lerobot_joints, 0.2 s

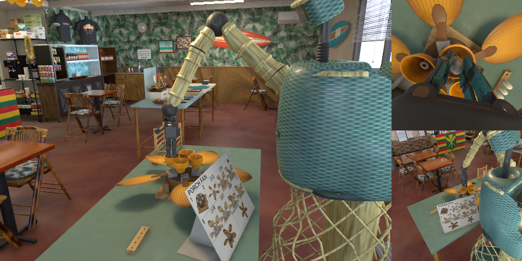R joints 137 15 7 112 -35 -28 20, 686 -265 973, 1 0 -100, 9 -100 0, 24. Torso joints 723. Base. Camera 463 1130 1491, 6 -96 -27, -100 -6 -2
{"j1.pos": 136.5, "j2.pos": 15.3, "j3.pos": 6.7, "j4.pos": 112.2, "j5.pos": -34.7, "j6.pos": -28.5, "j7.pos": 20.2, "grip.pos": 21, "t1.pos": 723.0, "forward.pos": 0.0, "left.pos": 0.0, "turn_left.pos": 0.0}

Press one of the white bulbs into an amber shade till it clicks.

{"j1.pos": 136.5, "j2.pos": 15.5, "j3.pos": 6.8, "j4.pos": 112.1, "j5.pos": -34.5, "j6.pos": -28.9, "j7.pos": 20.1, "grip.pos": 0, "t1.pos": 723.9, "forward.pos": -0.1, "left.pos": 0.0, "turn_left.pos": 0.0}
